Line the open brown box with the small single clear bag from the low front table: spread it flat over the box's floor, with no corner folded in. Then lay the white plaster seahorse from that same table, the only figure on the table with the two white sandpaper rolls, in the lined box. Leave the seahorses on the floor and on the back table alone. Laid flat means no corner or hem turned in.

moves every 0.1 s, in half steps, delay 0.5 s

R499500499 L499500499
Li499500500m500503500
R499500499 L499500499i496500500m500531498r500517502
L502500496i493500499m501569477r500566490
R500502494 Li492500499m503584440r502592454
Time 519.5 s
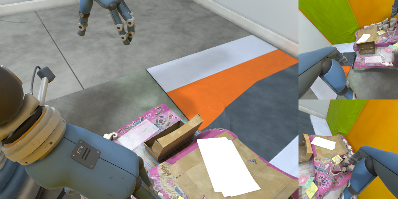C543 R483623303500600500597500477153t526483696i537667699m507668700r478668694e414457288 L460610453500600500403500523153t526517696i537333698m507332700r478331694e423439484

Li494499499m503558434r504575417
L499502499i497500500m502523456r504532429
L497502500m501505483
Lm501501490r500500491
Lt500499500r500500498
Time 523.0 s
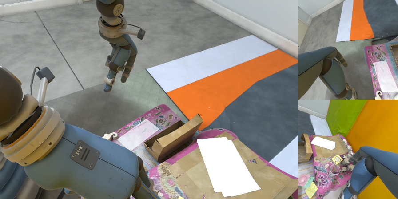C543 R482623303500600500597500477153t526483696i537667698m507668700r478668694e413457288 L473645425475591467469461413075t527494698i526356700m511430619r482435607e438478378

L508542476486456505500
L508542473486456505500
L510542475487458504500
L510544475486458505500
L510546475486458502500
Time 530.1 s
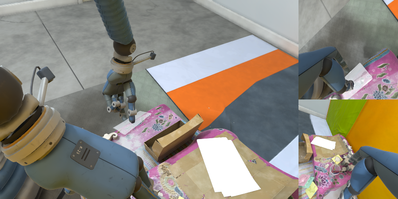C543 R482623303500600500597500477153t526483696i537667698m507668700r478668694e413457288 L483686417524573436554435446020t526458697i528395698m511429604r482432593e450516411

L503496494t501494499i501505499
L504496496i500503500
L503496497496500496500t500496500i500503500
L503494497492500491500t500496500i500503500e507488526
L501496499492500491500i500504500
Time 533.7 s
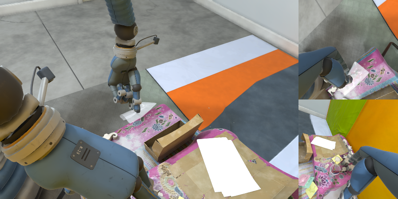C543 R482623303500600500597500477153t526483696i537667698m507668700r478668694e413457288 L491670417530564430547426452000t527438697i530413699m511429603r481432592e453501421

Re501500501 L587500418493514501500e492558459
L592506417493514498500e494570470
L586508422494514500500
L571506435494510497500
L553504452497508497500
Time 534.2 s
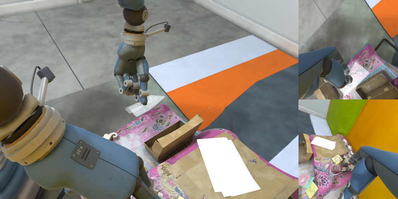C543 R482623303500600500597500477153t526483696i537667698m507668700r478668694e413457288 L499654410526564427545426451000t527438697i530413699m511429603r481432592e452490413

L533502470
L513502485497500497500
hold
hold
Lr500500501
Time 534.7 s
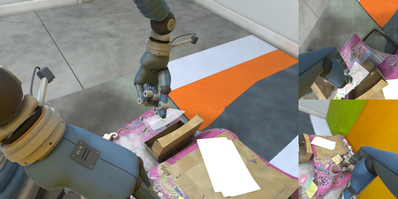C543 R482623303500600500597500477153t526483696i537667698m507668700r478668694e413457288 L516654394516561423542425449000t527438697i530413699m511429603r481432592e451503407

hold
hold
L503512500506500503500
L506522497510500508500
L507534493516500512500
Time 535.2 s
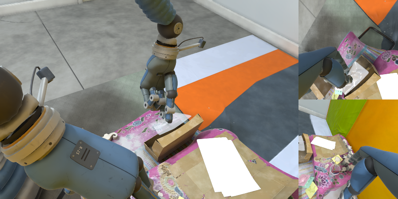C543 R482623303500600500597500477153t526483696i537667698m507668700r478668694e413457288 L520654390516560422540424449000t527438697i530413699m511429603r481432592e450506406

L509538492518500514500
L510538488516500512500
L513536485515500511500
L515534481514500509500
L515532481511500506500
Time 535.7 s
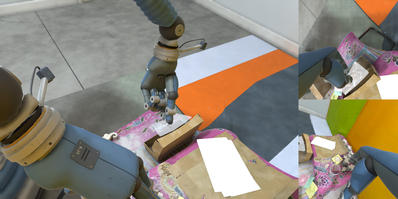C543 R482623303500600500597500477153t526483696i537667698m507668700r478668694e413457288 L521656390514563424542426447000t527438697i530413699m511429603r481432593e450508406

L509524483m500500501
L505518490i500502500
L503508497499498499500t499500500i500499500m500500503r501501503
L500502503t499504501i499495501m500503507r501502508
L497496506t500507501i499492501m499501513r500501509
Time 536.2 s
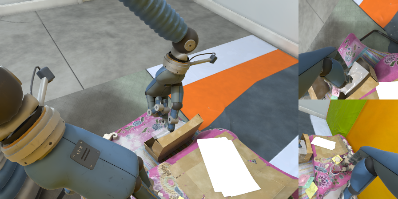C543 R482623303500600500597500477153t526483696i537667698m507668700r478668694e413457288 L523664388507573433549438438000t527438697i530413699m511429603r481432593e447525405

L492490510t500507501r500501509
L484484518t500506500i499495500m500499507r500501507
L476480527m500500503
L471476534t500510500i499490500m500500502
L469472537t500511500i498489500
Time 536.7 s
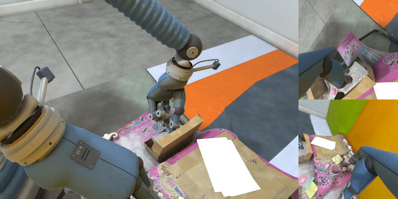C543 R482623303500600500597500477153t526483696i537667698m507668700r478668694e413457288 L524667386506575434550440437000t526440697i530409700m511431610r482434598e444535409

L466462539i499491500
L465450542
L468448540
L474454531e504452486
L483472520
